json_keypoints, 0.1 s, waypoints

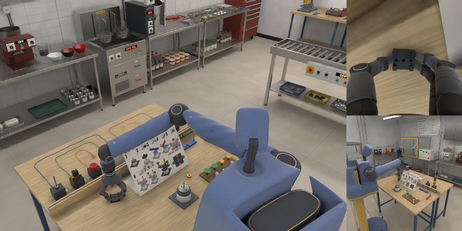R 743 312 23, -1 -4 -100, -29 -96 4, 51, tips 0 -39 176, 15 34 178, -15 35 178. Base. Camera -508 672 1372, 72 -44 -53, -53 -85 -1
{"arm": {"points": [745.0, 316.5, 143.0, 753.6, 345.7, 21.6, 733.0, 277.8, 24.6], "thumb": [0.0, -39.0, 176.1], "index": [15.2, 34.5, 177.7], "middle": [-15.2, 34.5, 177.7]}, "base": [0.0, 0.0, 0.000]}

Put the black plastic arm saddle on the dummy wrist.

{"arm": {"points": [741.5, 311.2, 163.1, 747.9, 332.3, 41.8, 731.6, 278.8, 44.6], "thumb": [0.0, -23.4, 173.2], "index": [15.2, 23.5, 175.7], "middle": [-15.2, 23.5, 175.7]}}
